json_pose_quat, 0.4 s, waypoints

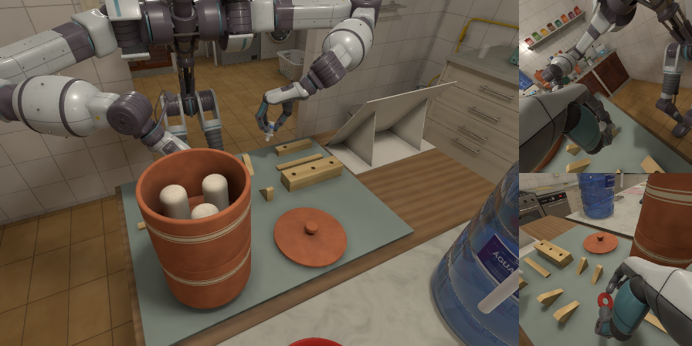R 581 -73 115, -37 37 -85, 90 37 -23, 17, tips 25 31 134, 26 82 135, 9 55 81. L 477 191 160, -3 -20 -98, 23 95 -21, 10, tips 21 -42 152, 32 -69 154, 5 -75 154. Base. Camera 1247 -149 656, -71 28 -64, 35 94 2
{"right": {"position": [0.581, -0.073, 0.115], "rotation": [0.269, -0.559, -0.783, -0.043], "gripper": 0.017, "thumb": [0.025, 0.031, 0.134], "index": [0.026, 0.082, 0.135], "middle": [0.009, 0.055, 0.081]}, "left": {"position": [0.477, 0.191, 0.160], "rotation": [0.004, -0.116, -0.988, 0.103], "gripper": 0.010, "thumb": [0.021, -0.042, 0.152], "index": [0.032, -0.069, 0.154], "middle": [0.005, -0.075, 0.154]}, "base": [0.000, 0.000, 0.000]}

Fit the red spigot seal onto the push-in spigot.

{"right": {"position": [0.579, -0.076, 0.143], "rotation": [0.395, -0.589, -0.702, -0.065], "gripper": 0.002, "thumb": [0.024, 0.034, 0.132], "index": [0.027, 0.077, 0.134]}, "left": {"position": [0.491, 0.150, 0.176], "rotation": [-0.112, -0.203, -0.960, 0.158], "gripper": 0.000, "thumb": [0.026, -0.071, 0.141], "index": [0.029, -0.048, 0.146], "middle": [0.006, -0.064, 0.149]}}
